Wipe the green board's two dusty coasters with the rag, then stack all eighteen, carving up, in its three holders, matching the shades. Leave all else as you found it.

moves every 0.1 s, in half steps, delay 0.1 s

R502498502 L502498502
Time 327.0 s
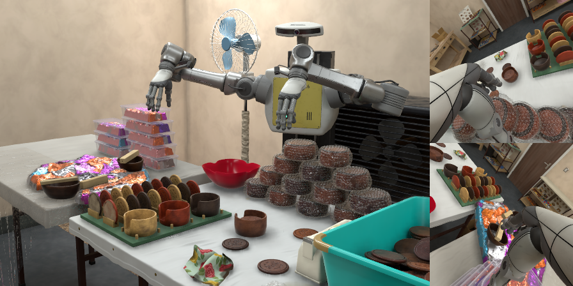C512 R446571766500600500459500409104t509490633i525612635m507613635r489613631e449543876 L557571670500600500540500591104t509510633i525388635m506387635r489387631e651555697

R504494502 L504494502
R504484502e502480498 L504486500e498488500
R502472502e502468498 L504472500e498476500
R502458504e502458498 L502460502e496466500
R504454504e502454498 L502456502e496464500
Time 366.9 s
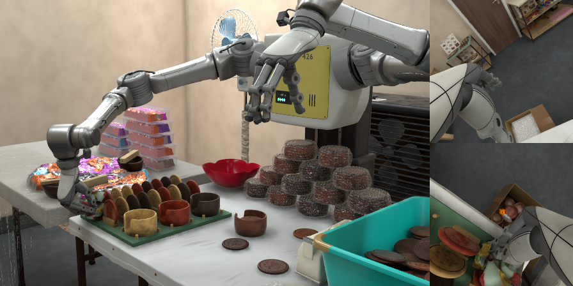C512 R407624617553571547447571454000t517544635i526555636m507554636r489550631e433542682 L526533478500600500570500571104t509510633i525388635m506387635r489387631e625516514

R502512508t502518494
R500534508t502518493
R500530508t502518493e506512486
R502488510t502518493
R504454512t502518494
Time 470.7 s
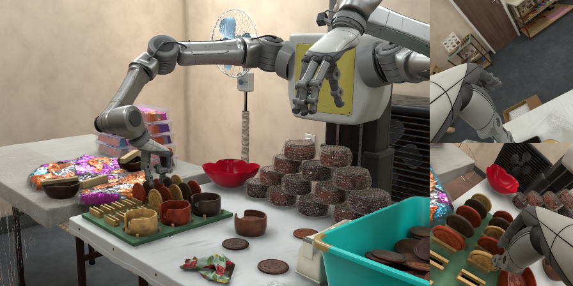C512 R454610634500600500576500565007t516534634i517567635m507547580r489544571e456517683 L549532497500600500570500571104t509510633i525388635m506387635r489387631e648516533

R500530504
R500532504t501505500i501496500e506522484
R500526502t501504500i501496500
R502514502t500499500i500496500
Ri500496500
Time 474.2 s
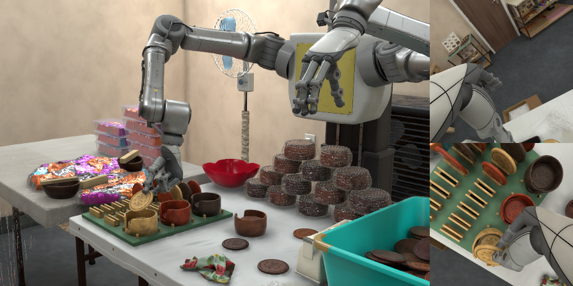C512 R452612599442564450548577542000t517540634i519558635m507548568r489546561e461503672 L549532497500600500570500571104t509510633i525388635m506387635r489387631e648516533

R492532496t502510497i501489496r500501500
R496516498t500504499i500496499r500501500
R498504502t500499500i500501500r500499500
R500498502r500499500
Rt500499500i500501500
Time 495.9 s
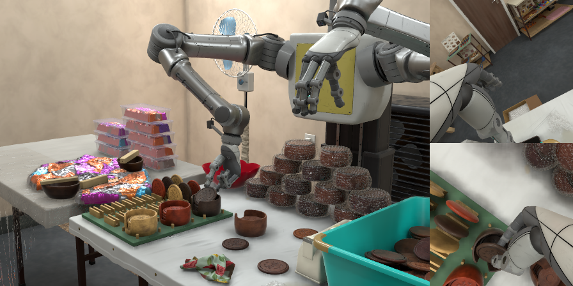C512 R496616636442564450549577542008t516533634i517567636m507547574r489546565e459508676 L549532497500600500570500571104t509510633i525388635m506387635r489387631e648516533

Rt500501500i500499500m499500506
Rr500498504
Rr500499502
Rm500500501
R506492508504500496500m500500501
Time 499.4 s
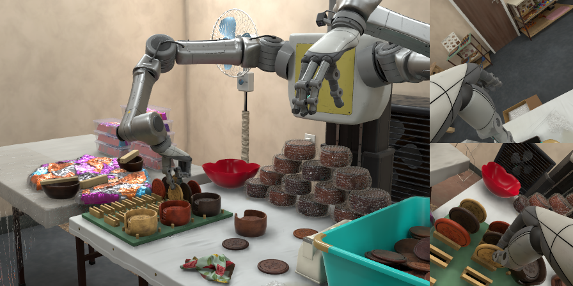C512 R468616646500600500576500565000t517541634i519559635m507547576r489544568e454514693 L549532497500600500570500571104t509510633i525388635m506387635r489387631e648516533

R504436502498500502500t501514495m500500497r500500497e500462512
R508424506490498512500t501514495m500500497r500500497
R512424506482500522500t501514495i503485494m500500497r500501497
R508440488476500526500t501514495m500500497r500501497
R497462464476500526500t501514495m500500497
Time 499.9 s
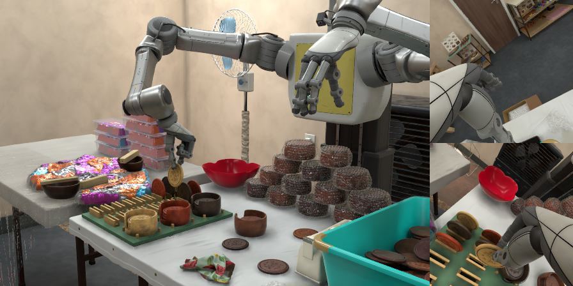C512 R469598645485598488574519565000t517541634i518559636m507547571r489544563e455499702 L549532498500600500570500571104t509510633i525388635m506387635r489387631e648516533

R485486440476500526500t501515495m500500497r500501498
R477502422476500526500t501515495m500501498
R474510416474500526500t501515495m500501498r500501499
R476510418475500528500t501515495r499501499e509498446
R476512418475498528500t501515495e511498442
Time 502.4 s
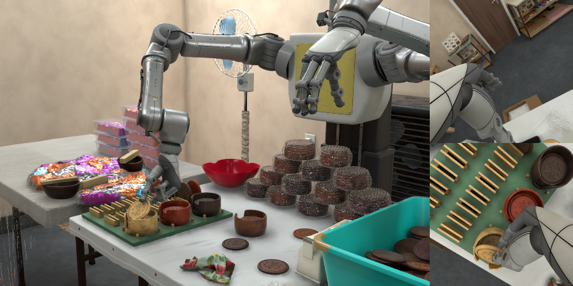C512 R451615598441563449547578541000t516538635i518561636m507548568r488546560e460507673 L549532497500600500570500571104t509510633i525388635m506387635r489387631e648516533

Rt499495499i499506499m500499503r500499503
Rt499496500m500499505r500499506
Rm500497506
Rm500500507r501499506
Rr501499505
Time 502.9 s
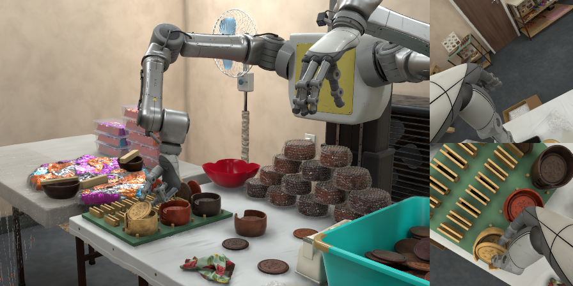C512 R451615598441563449547578541006t516534635i517567635m507546575r489545567e460507673 L549532497500600500570500571104t509510633i525388635m506387635r489387631e648516533

Rm500501504r501499504
Rr500499503
Rm500500502
R502496504m500500502
R512486514504498494500
R522474524512498486500
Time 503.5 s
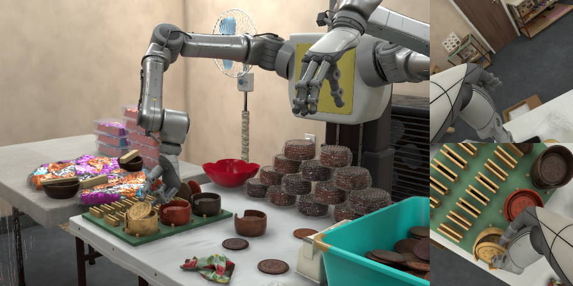C512 R451614598442564449548577542007t516534635i517567635m507547580r489543571e460507674 L549532497500600500570500571104t509510633i525388635m506387635r489387631e648516533

R521462536518500480500
R513458546522500476500
R505468564522500476500
R498482582522500474500
R492492592524502474500e485506554
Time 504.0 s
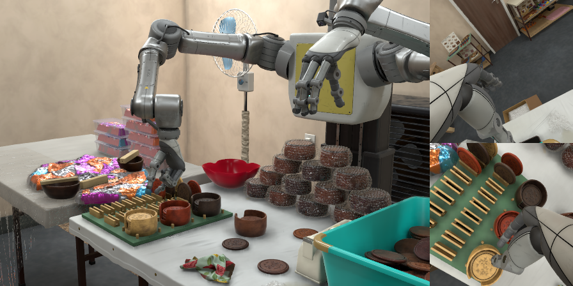C512 R456607611456581462561558554007t516534635i517567635m507547580r489543572e457504686 L549532497500600500570500571104t509510633i525388635m506387635r489387631e648516533

R490498598524502474500e489504546
R490500600524500474500e489510550
R492500600524500474500e491512546
R492502600524500476500e493512542
R490502600524500476500
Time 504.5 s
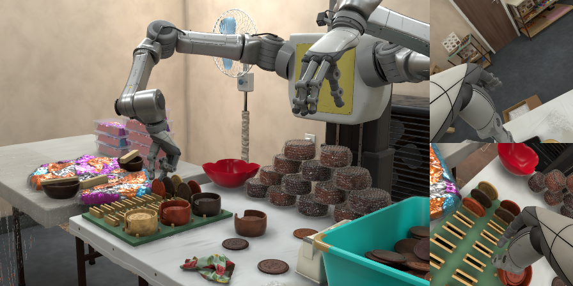C512 R454607638478595480572530563007t516534635i517567635m507547580r489543572e454505700 L549532497500600500570500571104t509510633i525388635m506387635r489387631e648516533

R490502600524500476500
R492504596522502476500
R493514576518502480500
R495522554514500486500
R499516528
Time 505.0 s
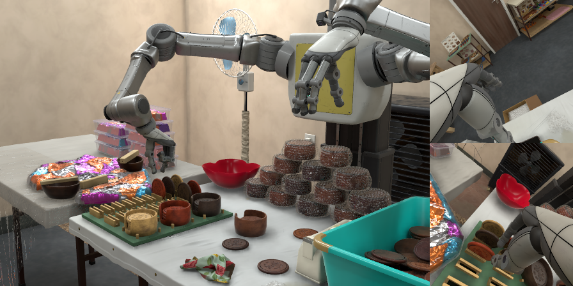C512 R453609661498600498575503566007t516534635i517567635m507547580r489543572e453509709 L549532497500600500570500571104t509510633i525388635m506387635r489387631e648516533

R500506510
R502500502502500500500
hold
R502498502
R502500502t500503500
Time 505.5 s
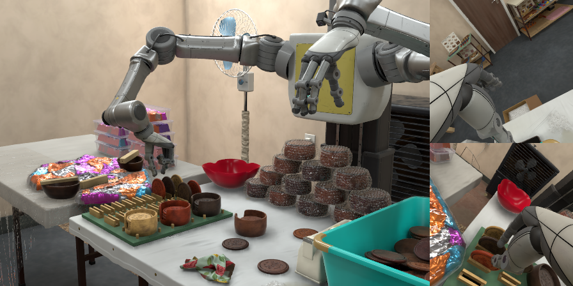C512 R453611664500600500575500566007t516534635i517567635m507547580r489543572e453510708 L549532497500600500570500571104t509510633i525388635m506387635r489387631e648516533

R502514502t501506500i500497501
R502530500t501506500
R502534500t501506500i500496500
R504528500t500501500i500494500
R504514502i500494500
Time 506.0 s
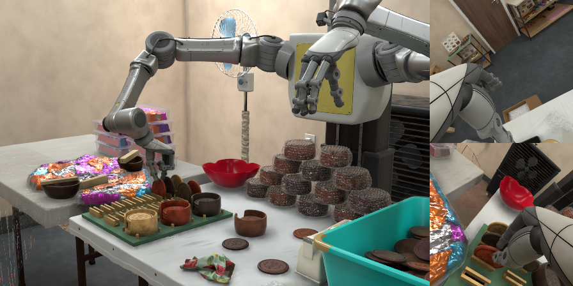C512 R453617663500600500575500566000t517539635i517563636m507547580r489543572e453514706 L549532497500600500570500571104t509510633i525388635m506387635r489387631e648516533

Rt500500499i500494500
Rt501504499i501497499
Rt501511497i501493497m500500499r500500498
R500496502t502516495i502489495m500500496r500500497
R500488502t502518494i502486494r500500497
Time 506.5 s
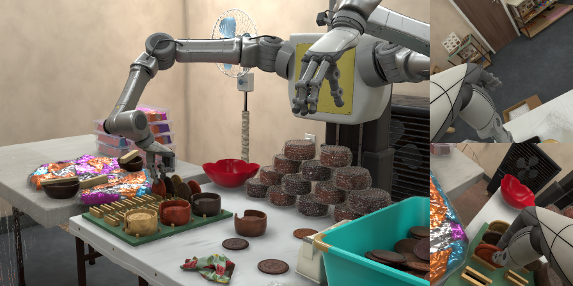C512 R453618663500600500575500566000t517540635i518558635m507547579r489543570e453514706 L549532497500600500570500571104t509510633i525388635m506387635r489387631e648516533

R502474502t502517495m500500496r500500497
R502452502t502516495m500500497r500500497
R504436502498500502500t501515495m500500497r500500497
R512426504490502512500t501515495m500500497r500500497
R520424504480502522500t501515495m500500497r500501497e511432556
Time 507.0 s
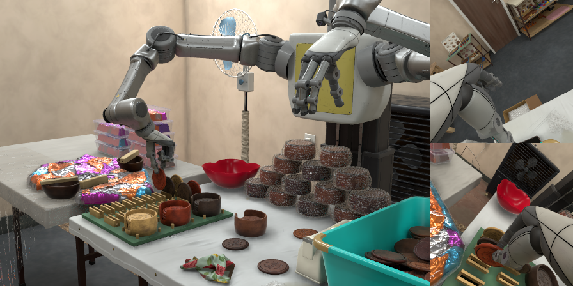C512 R454605664496600497575505565000t517541635i517559635m507547573r489543565e453505713 L549532497500600500570500571104t509510633i525388635m506387635r489387631e648516533

R530440487476500526500t501515495m500500497r500501497
R535462467476500526500t501515495m500500497r500501497
R539484443476500526500t501515495m500501497r500501498
R541502425476500526500t501515495
R542510419476500526500t501515495m500501498r500502499
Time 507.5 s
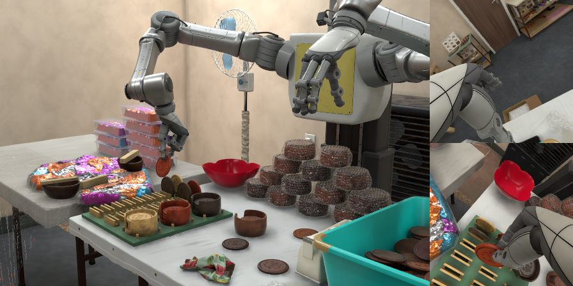C512 R462597651470592475570539560000t517541635i517559635m507548569r489545561e455495716 L549532497500600500570500572104t509510633i525388635m506387635r489387631e647516533

R543510421474498526500t501515495e501492434
R543512421474498526500t501515495
R543514421474500526500t501515495
R540516419474500526500t501515495
R537522421476500526500t501515495
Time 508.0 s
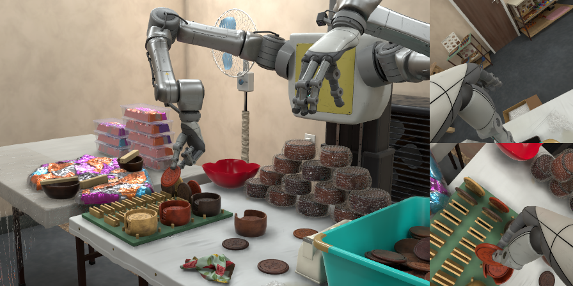C512 R471600628449574456556567548000t517541635i517559635m507549567r489547560e456494695 L549532497500600500570500571104t509510633i525388635m506387635r489387631e648516533

R529536439480500520500t501515495
R519544462486498514500t501515495
R510530484t501515495e509522458
R502510498498500502500t501515495e504506484
Rt501515495
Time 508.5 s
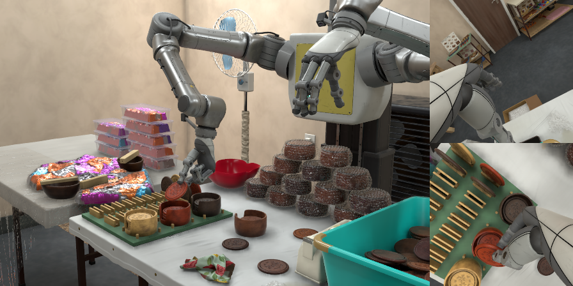C512 R475607618441563449547578541000t517541635i517559635m507549567r489547560e459498680 L549532497500600500570500571104t509510633i525388635m506387635r489387631e648516533

Rt501515495
Rt501515495
Rt501515495
R498508502t501515495
R494526500t501515495
R492534496t501515495
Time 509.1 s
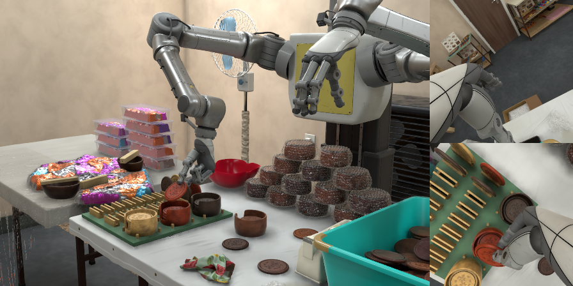C512 R475609618441563449547578541000t517541635i517559635m507549567r489547560e459500680 L549532497500600500570500571104t509510633i525388635m506387635r489387631e648516533

R490530494t501515495
R492518494t500508498i501493498
Rt500499500i500499500
R502500502i500501500
hold
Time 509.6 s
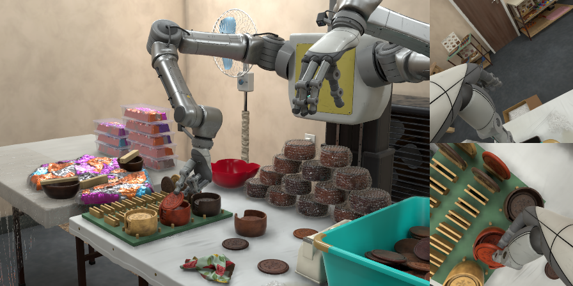C512 R473615616441563449547578541000t517539635i517560636m507549567r489547560e459504679 L549532497500600500570500571104t509510633i525388635m506387635r489387631e648516533

Rt500500499i500501500
Rt500499500i500501500
Rt499495500i499505500m500500501
Rt499495500i499507499m500500502r500498505
Rt499497500i499505500m500499508r500497507
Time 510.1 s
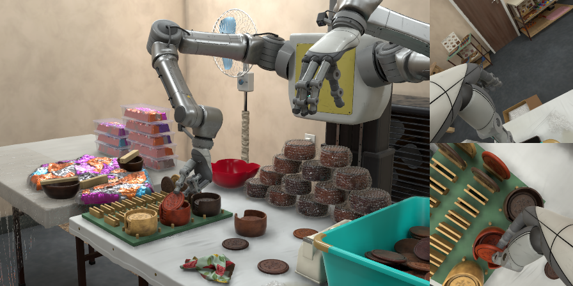C512 R473615616441563449547578541004t516536635i517563636m507549568r489547560e459504679 L549532497500600500570500571104t509510633i525388635m506387635r489387631e648516533

Rm500499505r500497507
Rm500499507r500499506
Rm499500506
hold
Rr500500501
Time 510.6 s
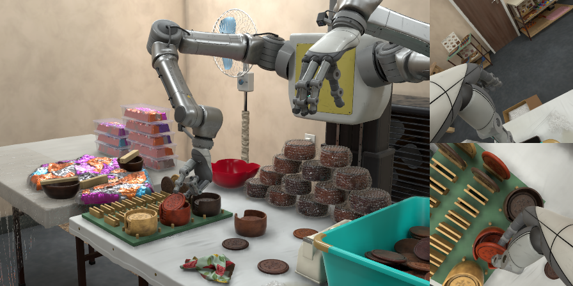C512 R473615616441563449547578541007t516534635i516567636m507547578r489543570e459504679 L549532497500600500570500571104t509510633i525388635m506387635r489387631e648516533

Rm500500501
hold
Rm500500501
R508492510504500496500
R520480520510500490500
R523468532516500482500
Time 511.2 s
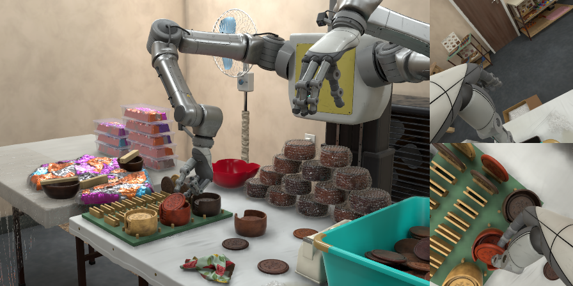C512 R475613618444567451550575544007t516534635i516567636m507547580r489543571e458503680 L549532497500600500570500571104t509510633i525388635m506387635r489387631e648516533

R515460542520500476500
R505462548524500474500
R497476550523500472500
R493490550523500470500
R491498552525500472500
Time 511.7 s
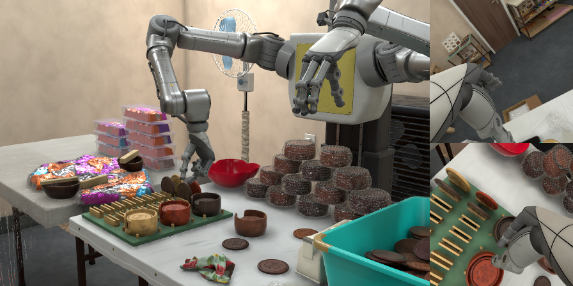C512 R478606631463587467565550557007t516534635i516567636m507547580r489543571e455501693 L549532497500600500570500571104t509510633i525388635m506387635r489387631e648516533

R491500552525500472500
R491500552525500472500
R489500552525500472500e494520518
R489502554525502472500e496520510
R491510550524502474500
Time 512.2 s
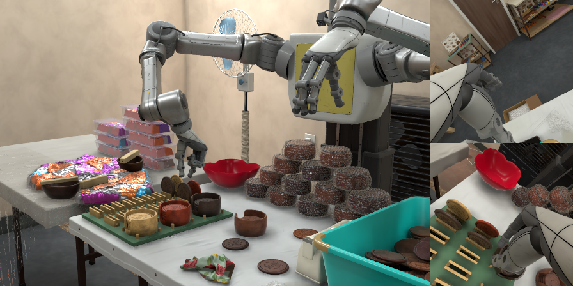C512 R476607645488599489574516565007t516534635i516567636m507547580r489543571e454506700 L549532497500600500570500571104t509510633i525388635m506387635r489387631e648516533

R493522544520500478500
R495522530514500484500
R498512516
R502502506502500500500
hold
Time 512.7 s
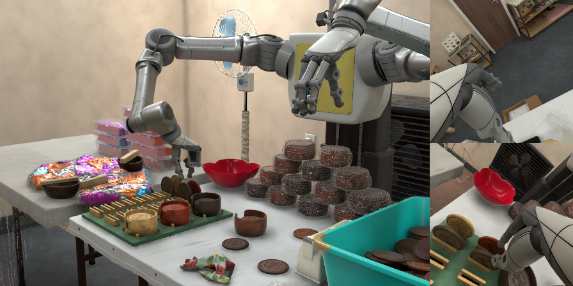C512 R475611652500600500576500565007t516534635i516567636m507547580r489543571e453511700 L549532497500600500570500571104t509510633i525388635m506387635r489387631e648516533

hold
R500516502t501505500i501495500
R498532502t501507500i501494500
R498534502t501507500i501493500
R500526502500498500500t500501500i500493500
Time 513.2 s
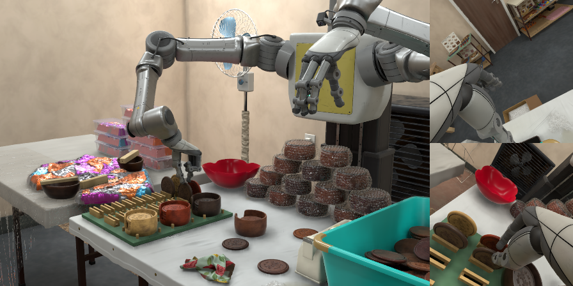C512 R475616652500600500576500565000t517539635i517561636m506547580r489543571e453514699 L549532497500600500570500571104t509510633i525388635m506387635r489387631e648516533

R502514504t500500499i501494499
Rt501508498i501494498m500500499
Rt502515496i502491496m500500497r500500497
Rt503521493i502490495m500500496
Rt503520493r500500497
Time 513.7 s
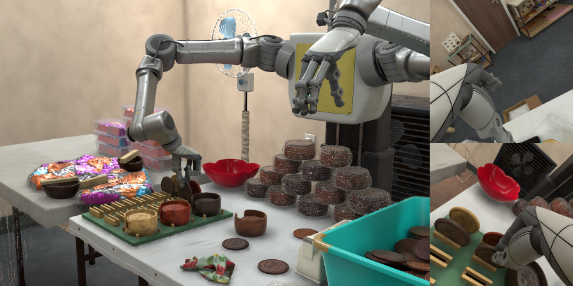C512 R475618653500600500575500566000t517539635i518557636m506547578r489543569e453516698 L549532497500600500570500571104t509510633i525388635m506387635r489387631e648516533

R500488502t502518494i502488494m500500497r500500497
R502474502t502516494m500500497r500500497
R502452502t502516495m500500497r500500497
R504438504498500502500t502515495m500500497r500501497
R512428508490500510500
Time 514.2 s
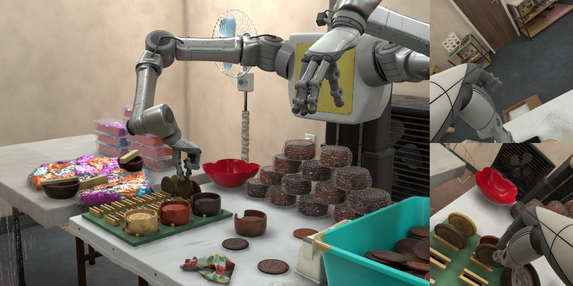C512 R475609653499600499575501566000t517541634i518559636m507547573r489544564e453510701 L549532497500600500570500571104t509510633i525388635m506387635r489387631e648516533

R522430510482500520500t502515495m500500497r500501497
R528444503478500526500e507440536
R534464495476500526500t502515495m500500497r500501498e508452516
R538482487476500526500
R538494483476500526500t502515495m500501498r500502499
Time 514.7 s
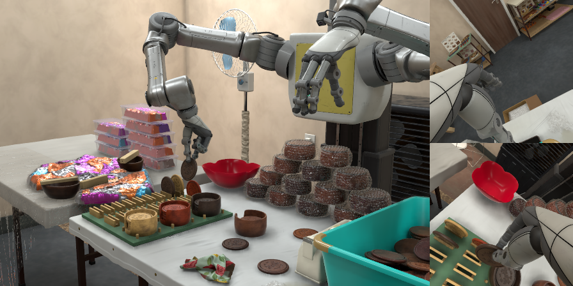C512 R482597651476595480571532563000t517541634i518559636m507548569r489545561e455496709 L549532497500600500570500571104t509510633i525388635m506387635r489387631e648516533

R540504479476500524500
R540508477476500524500
R542512477478500526500
R542514477476500526500
R540518475476500526500
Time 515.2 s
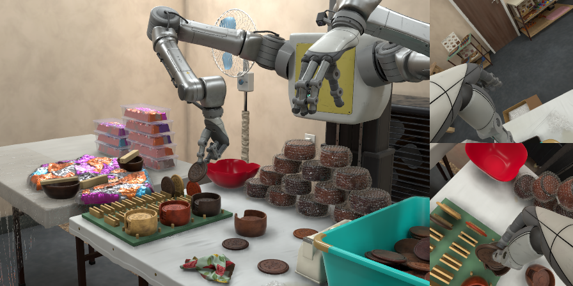C512 R491599644454579460559561553000t517541634i518559636m507549568r489547560e456493697 L549532497500600500570500571104t509510633i525388635m506387635r489387631e648516533

R538522475476500524500e514518414
R530536479480500520500e512538420
R522544486486500516500e509552434
R514530494492500508500e505538462
hold
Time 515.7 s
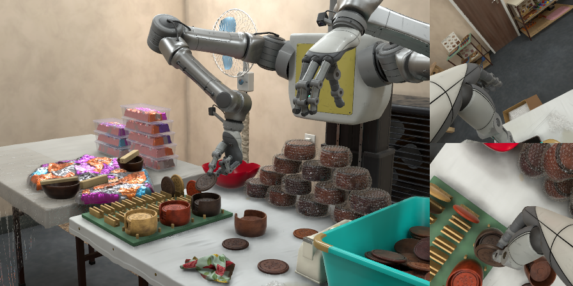C512 R498607638442563449547577542000t517541635i518559636m507549568r489547560e459502678 L549532497500600500570500571104t509510633i525388635m506387635r489387631e647516533

hold
hold
hold
hold
R496518498
R492534496
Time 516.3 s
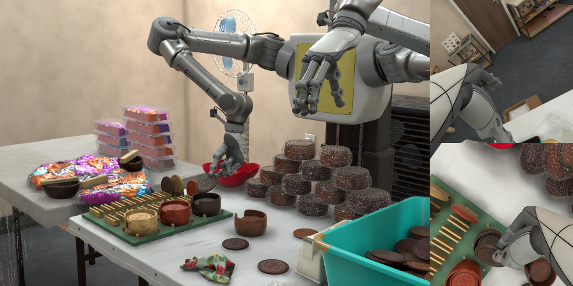C512 R497608638442563449547577542000t517541635i518559636m507549568r489547560e459503678 L549532497500600500570500571104t509510633i525388635m506387635r489387631e648516533

R490534496
R490524496t501511496i501489496
R496514498t500504499i500496499
Rt500499500i500501500
hold
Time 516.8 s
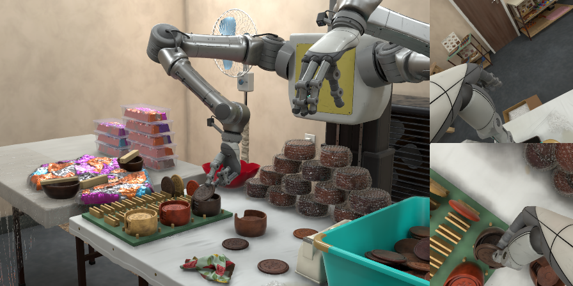C512 R495615636442563449547577542000t517540635i517560636m507549568r489547560e459508677 L549532497500600500570500571104t509510633i525388635m506387635r489387631e648516533

Rt500499500i501501500
Ri500501500
Rt500497500i500503500
Rt499495499i499506499m500499503r500499503
Rm500498505r500497506
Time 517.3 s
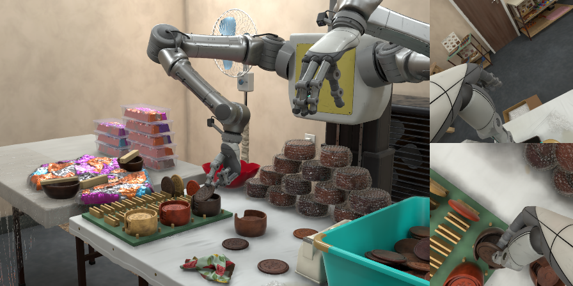C512 R495615636442563449547577542002t516538635i518563636m507549568r489547560e459508677 L549532497500600500570500571104t509510633i525388635m506387635r489387631e648516533

Ri499503500m500499508r500497507
Rt500499500r500498507
Rm500500505
Rm500499503r500500503
Rm500500502
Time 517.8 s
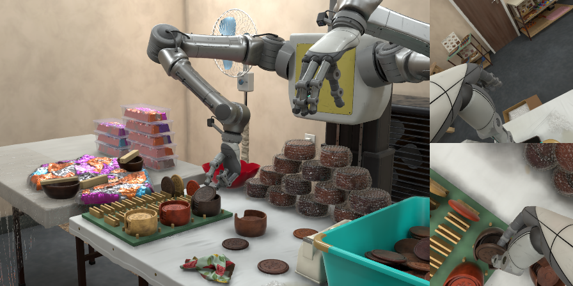C512 R495615636442563449547577542007t516534634i517568636m507547577r489543570e459508678 L549532497500600500570500571104t509510633i525388635m506387635r489387631e648516533

Rm500501502r500500501
R502496504m500501502
R512486514506500494500e502480500
R520472526514500486500
R507462534520500478500
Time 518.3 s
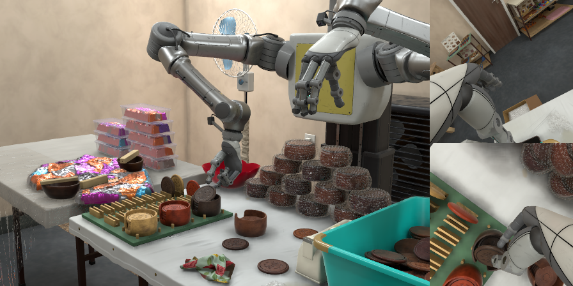C512 R498612639445568452551573545007t516534634i517567636m507547580r489543571e459504678 L549532497500600500570500571104t509510633i525388635m506387635r489387631e648516533

R485460538524500474500
R455470543525502472500
R435486547525502470500
R425496549523500470500
R421498551523500470500
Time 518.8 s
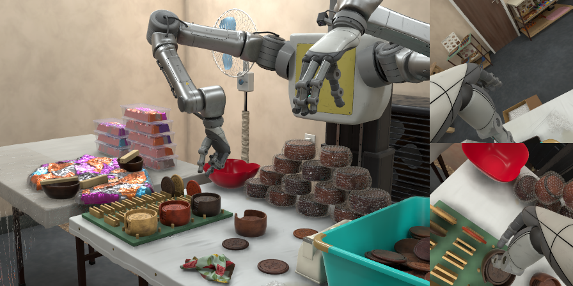C512 R487606651465589471567545559007t516534634i517567636m507547580r489543571e455497703 L549532497500600500570500571104t509510633i525388635m506387635r489387631e648516533

R419500554523500472500
R419502554525500472500
R421502551525500472500e496520522
R423504549526500474500
R433514543522500478500
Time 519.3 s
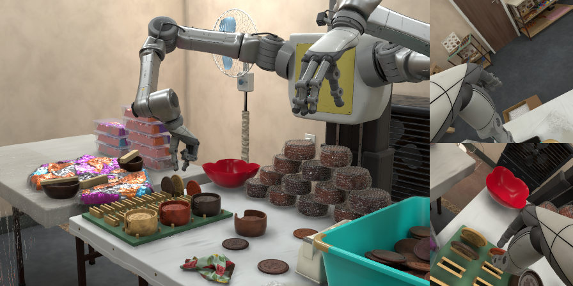C512 R466607665492599492575511566007t516534634i517567636m507547580r489543571e454502715 L549532497500600500570500571104t509510633i525388635m506387635r489387631e648516533

R451524535516500484500
R472518521510500492500
hold
hold
hold
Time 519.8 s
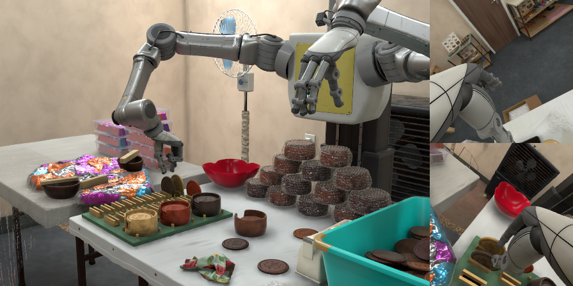C512 R460611670500600500575500566007t516534634i517567636m507547580r489543571e453506714 L549532497500600500570500571104t509510633i525388635m506387635r489387631e648516533

R502516502t500501500i500498500
R502532500t500504500i500494500
R502534500
R502526500t501504501i501494500
R502514502t501503501i501494500
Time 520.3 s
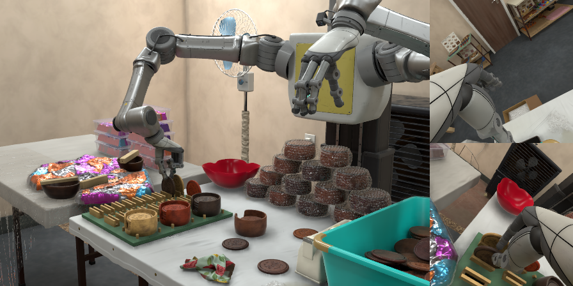C512 R460617670500600500575500566000t516538634i517561636m507547580r489543571e453511711 L549532497500600500570500571104t509510633i525388635m506387635r489387631e648516533

R502504502t501504500i501494500
Ri500496499
Rt501509497i501492497m500500498r500500499
R502498502t501515495i502488495m500500496r500500497
R502488502t502518493i502488494
